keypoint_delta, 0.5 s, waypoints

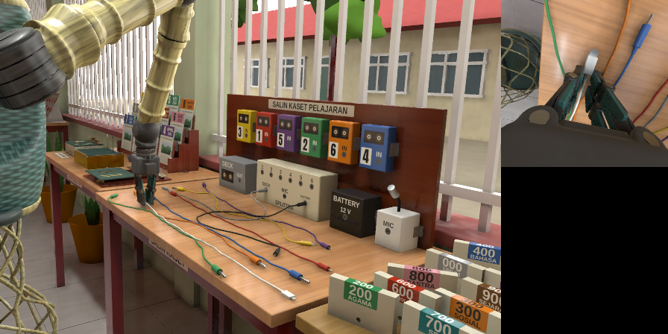R -341 394 1482, -3 100 5, 83 0 55, 15. Base. Camera 425, 1 18 98, 100 -3 0

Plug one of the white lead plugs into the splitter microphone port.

R537413505511499519492499490 B500500500
